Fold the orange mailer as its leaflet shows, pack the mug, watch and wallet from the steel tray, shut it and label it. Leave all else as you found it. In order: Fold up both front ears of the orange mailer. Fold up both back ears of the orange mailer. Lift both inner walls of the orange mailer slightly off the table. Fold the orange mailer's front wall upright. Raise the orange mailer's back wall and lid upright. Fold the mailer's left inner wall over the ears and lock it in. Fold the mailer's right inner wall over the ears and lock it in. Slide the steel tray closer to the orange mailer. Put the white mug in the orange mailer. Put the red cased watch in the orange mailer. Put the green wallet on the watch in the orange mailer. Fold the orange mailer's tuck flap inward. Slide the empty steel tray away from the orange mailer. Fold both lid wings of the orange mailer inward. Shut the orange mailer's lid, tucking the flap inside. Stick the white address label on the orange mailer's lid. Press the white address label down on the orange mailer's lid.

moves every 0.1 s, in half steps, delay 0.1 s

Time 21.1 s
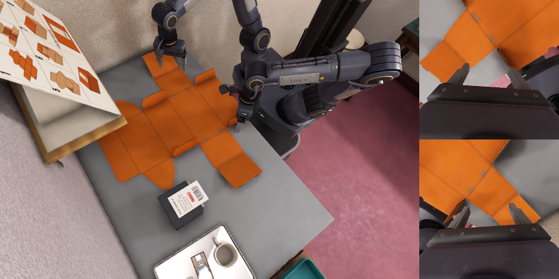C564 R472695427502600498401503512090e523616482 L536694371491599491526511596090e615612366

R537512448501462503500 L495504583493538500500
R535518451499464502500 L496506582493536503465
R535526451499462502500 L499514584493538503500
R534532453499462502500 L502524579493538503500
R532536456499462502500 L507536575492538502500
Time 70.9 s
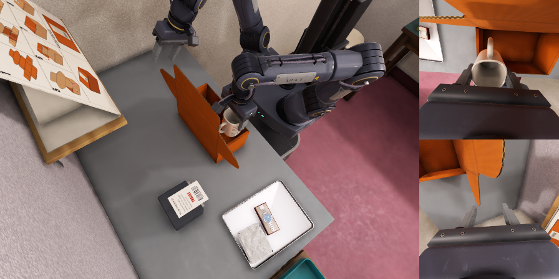C564 R467650396458590487427458447058e526615472 L525671357500600500441500581067e603614366

hold
L502496501
hold
hold
L502498501
L502514501
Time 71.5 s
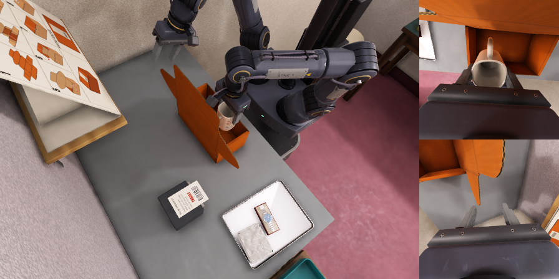C564 R467650396458590487427458447058e526615473 L524671359500600500441500581067e602614366

L502542501
L502564501
L502570501
L502568501
L500570500
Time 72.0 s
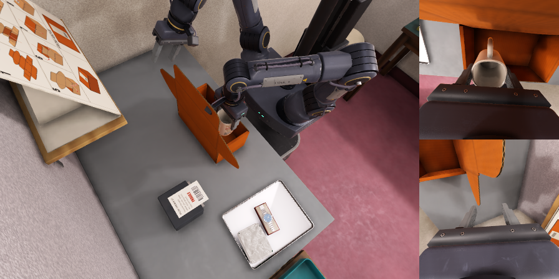C564 R467650396458590487427458447058e526615473 L524685359500600500441500581067e601615365

L500568500
L501570503
L501556503
L502540501
L502524501500498500512
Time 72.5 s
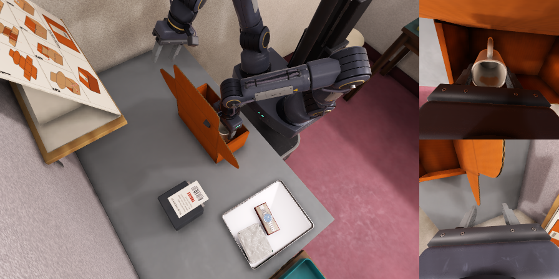C564 R467650396458590487427458447058e526615473 L523703359500600500441500581067e596616363

hold
hold
hold
hold
hold
L502474501
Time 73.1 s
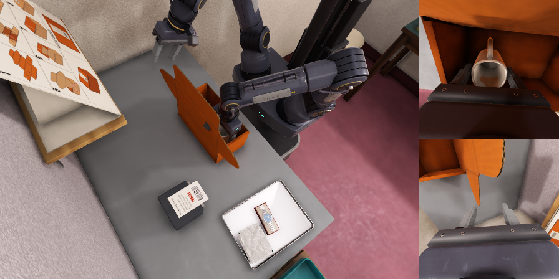C564 R467650396458590487427458447058e526615473 L523705359500600500440500580079e596617363

L502432501
L506404494499502502500
L517402482500504500500
L528424469500512500500
L536460457500524500500
